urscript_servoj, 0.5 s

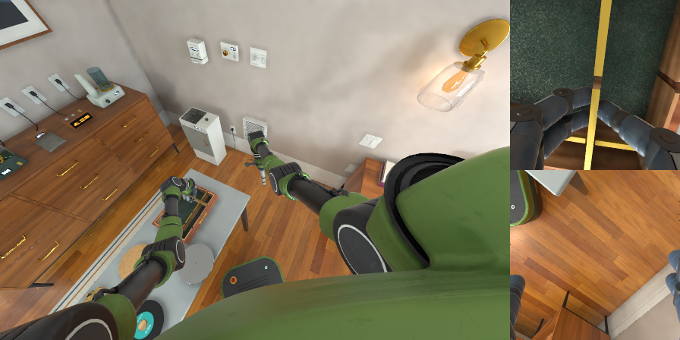R joints 0 39 36 0 -115 0, 600 -221 145, 0 0 -100, 100 0 0, 126, tips 0 -75 146, 12 74 147, -12 74 147. L joints 1 20 57 29 -55 123, 608 193 76, -7 6 -100, 72 -69 -9, 0, tips 0 8 144, 12 -9 146, -12 -9 146. Torso joints 817. Base. Camera 102 -22 1010, 51 -17 -84, -32 -95 0
servoj([0.0000, 0.6840, 0.6339, 0.0004, -2.0153, 0.0000]) # right
rq_move(0) # right
set_thumb([0.000, -0.075, 0.146]) # right
set_index([0.012, 0.074, 0.147]) # right
set_middle([-0.012, 0.074, 0.147]) # right
servoj([0.0137, 0.3514, 0.9933, 0.5124, -0.9520, 2.1453]) # left
rq_move(255) # left
set_thumb([0.000, 0.008, 0.144]) # left
set_index([0.012, -0.009, 0.146]) # left
set_middle([-0.012, -0.009, 0.146]) # left
set_torso([0.817])
set_base([0.000, 0.000, 0.0000])

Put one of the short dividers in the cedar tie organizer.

servoj([-0.0001, 0.6844, 0.6329, 0.0005, -2.0149, 0.0001]) # right
servoj([0.0139, 0.3712, 0.9180, 0.5331, -0.9033, 2.1095]) # left
rq_move(254) # left
set_thumb([0.000, -0.010, 0.135]) # left
set_index([0.012, 0.009, 0.136]) # left
set_middle([-0.012, 0.009, 0.137]) # left
set_base([0.000, 0.000, -0.0002])
